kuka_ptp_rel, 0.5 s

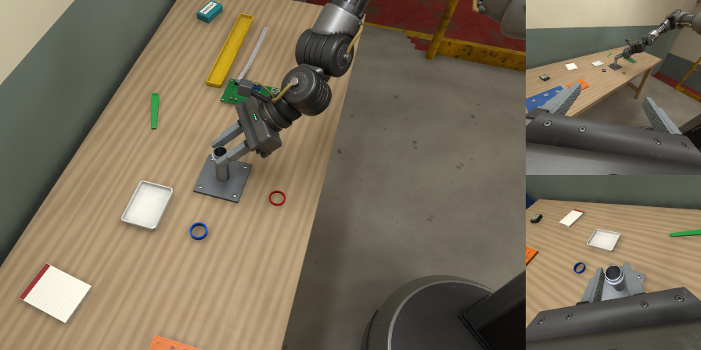R joints 20 89 -60 116 3 -38 -84, 483 -562 96, 78 -18 -60, -22 -97 0, 34. L joints 67 40 -49 97 -59 30 -125, 544 96 319, -5 -95 -32, -99 8 -9, 110. Torso joints 742. Camera 671 -71 792, -28 -48 -83, -88 48 1

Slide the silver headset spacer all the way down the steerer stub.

R: PTP_REL {A1 -3.31, A2 -5.53, A3 -2.31, A4 -5.65, A5 7.63, A6 1.28, A7 -5.51}
R: GRIP(24.0)
L: PTP_REL {A1 -0.08, A2 0.13, A3 0.11, A4 0.26, A5 0.05, A6 -0.03, A7 0.11}
